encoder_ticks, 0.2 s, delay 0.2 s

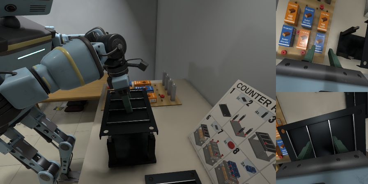R joints 114 31 -76 81 80 -93 39, 619 -182 1013, 20 4 -98, 17 -99 -1, 69. L joints 114 25 -82 112 65 -100 92, 512 82 1002, 43 8 -90, 17 -99 0, 44. Torso joints 419. Base. Camera 695 -629 1307, -8 87 -48, 100 8 -2
3345,2402,1181,2969,2955,985,2488,69,3345,2336,1117,3322,2793,912,3099,44,419,0,0,2048

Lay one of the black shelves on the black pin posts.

3347,2374,1177,2959,2953,988,2500,59,3345,2337,1117,3323,2793,912,3100,44,419,0,0,2048
